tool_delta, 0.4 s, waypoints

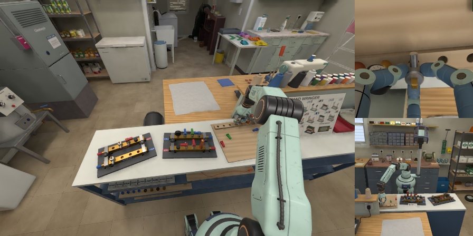R 445 654 581, 0 100 0, -90 0 44, 18, tips 0 -16 145, 15 9 145, -14 8 145. Base. Head -6 47. Camera 715, 0 73 68, 100 0 0

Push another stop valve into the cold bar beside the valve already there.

R535535435500501498505t500528481i464480469m535480470 B500500500 E499500
